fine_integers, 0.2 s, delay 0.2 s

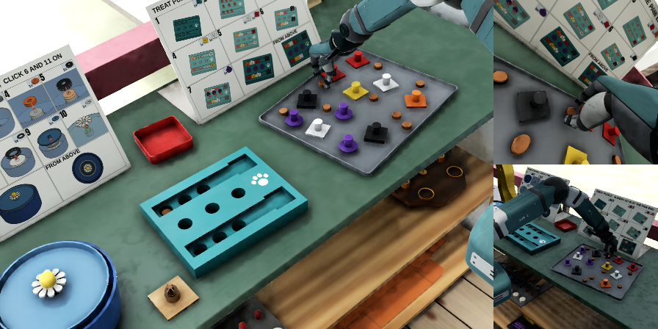R 770 -53 847, 0 0 -100, 100 -9 0, 8, tips 15 31 125, 15 63 125, 7 44 71. Camera -222 764 1785, 63 -36 -68, -57 -82 -9
77027,-5264,84715,23216,21132,12,760,1509,3081,12466,1516,6316,12531,666,4368,7109

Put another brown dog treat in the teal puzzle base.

74341,10,89487,22420,21943,10,0,1519,3479,12386,1516,5995,12453,658,4358,7086
